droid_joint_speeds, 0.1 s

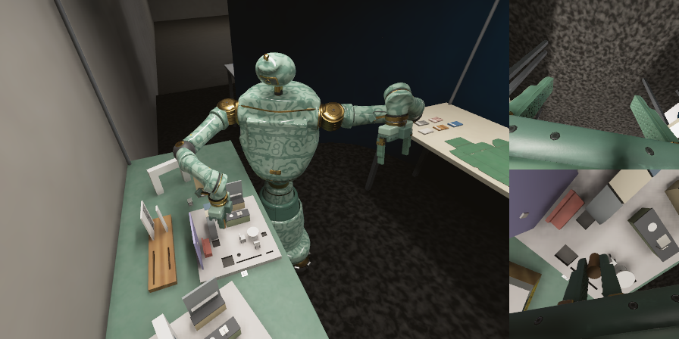R joints 85 27 -76 82 -143 119 102, 550 -148 151, 0 0 -100, -100 0 0, 17. L joints 67 96 -22 126 162 -149 129, 314 453 367, 20 16 -97, -60 80 1, 110. Torso joints 329. Base. Camera 1137 137 908, -76 -19 -62, -21 98 -5

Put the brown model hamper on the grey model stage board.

[-0.08, -0.70, -0.32, -1.09, 0.27, -0.74, 0.09, 0.99, 0.03, 0.00, -0.05, 0.01, -0.03, 0.03, -0.02, 0.00, 0.005, 0.000, 0.000, 0.00]
